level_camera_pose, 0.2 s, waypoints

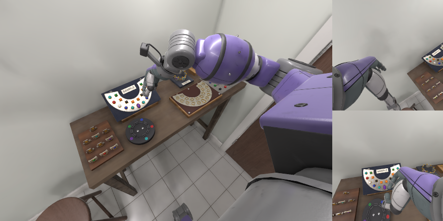R -83 336 344, -45 84 -31, -18 26 95, 4, tips 18 33 107, 18 60 108, 6 43 74, -10 40 66. L -379 104 105, 0 100 0, 56 0 -83, 72, tips 15 12 123, 16 -106 124, 6 -44 74, -10 -40 66. Base. Head -34 52. Camera 507, 0 79 62, 100 0 0
R479584336455584469482526595004t500500500i500500500m500500500r500500500 L405526276500600500556500417072t500500500i500500500m500500500r500500500 B500500500 E500500

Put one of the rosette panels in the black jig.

R461593321478594475466517593005 L405526276500600500556500417071r500500501
